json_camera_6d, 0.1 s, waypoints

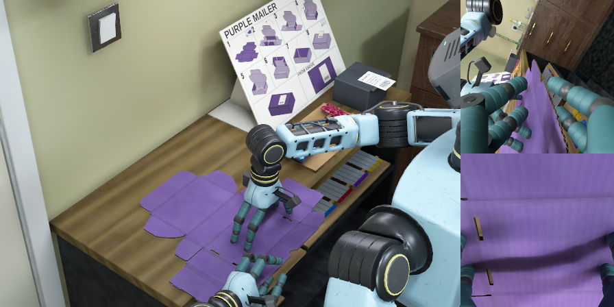R 71 159 1561, -1 80 60, -63 46 -62, 112, tips 19 -77 124, 19 76 125, -19 76 125, -19 -76 124. L 83 232 1410, 62 -35 71, 24 94 26, 20, tips 19 18 131, 19 -18 131, -19 -18 131, -19 26 132. Base. Camera 1879, 1 -80 -61
{"right": {"position": [0.071, 0.159, 1.561], "rotation": [0.775, 0.387, -0.499, -0.632, 0.465, -0.621], "gripper": 0.112, "thumb": [0.019, -0.077, 0.124], "index": [0.019, 0.076, 0.125], "middle": [-0.019, 0.076, 0.125], "ring": [-0.019, -0.076, 0.124]}, "left": {"position": [0.083, 0.232, 1.410], "rotation": [0.752, -0.008, -0.659, 0.238, 0.936, 0.260], "gripper": 0.020, "thumb": [0.019, 0.018, 0.131], "index": [0.019, -0.018, 0.131], "middle": [-0.019, -0.018, 0.131], "ring": [-0.019, 0.026, 0.132]}, "base": [0.000, 0.000, 0.000]}

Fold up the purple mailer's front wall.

{"right": {"position": [0.071, 0.164, 1.567], "rotation": [0.768, 0.390, -0.508, -0.640, 0.467, -0.610], "gripper": 0.112, "thumb": [0.019, -0.072, 0.127], "index": [0.019, 0.069, 0.128], "middle": [-0.019, 0.069, 0.128], "ring": [-0.019, -0.069, 0.128]}, "left": {"position": [0.064, 0.204, 1.411], "rotation": [0.581, -0.432, -0.690, 0.538, 0.840, -0.072], "gripper": 0.020, "thumb": [0.019, 0.019, 0.131], "index": [0.019, -0.018, 0.131], "middle": [-0.019, -0.018, 0.131], "ring": [-0.019, 0.014, 0.130]}, "base": [0.000, 0.001, 0.000]}
